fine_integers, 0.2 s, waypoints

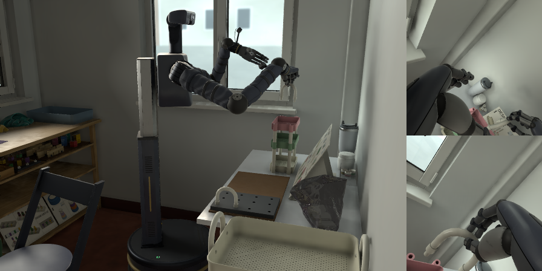R 638 -130 460, 34 41 -84, 55 64 54, 7, tips 19 39 123, 23 62 124, 5 60 122, -10 40 66, -21 39 60. L 539 116 584, 38 -86 -33, -84 -47 25, 96, tips 15 12 123, 21 -106 124, 4 -106 125, -13 -107 122, -28 -104 102. Base. Camera -30 -2039 690, 11 96 -25, 99 -11 0
63753,-12963,45996,9810,26742,7844,683,1870,3940,12324,2284,6240,12407,473,6006,12222,-951,4033,6624,-2088,3911,5973,53925,11552,58365,18834,-8875,11216,9600,1503,1197,12309,2112,-10564,12424,398,-10617,12530,-1257,-10691,12154,-2815,-10436,10223,0,0,0

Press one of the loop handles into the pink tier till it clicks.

65253,-9504,45681,7563,27773,8182,0,2017,6517,11038,2078,4826,11888,494,4804,11581,-951,4026,6617,-2057,3910,5977,53916,11567,58370,18823,-8878,11214,9600,1502,1195,12310,2112,-10562,12425,398,-10616,12531,-1257,-10692,12153,-2816,-10435,10223,-1,-17,-3
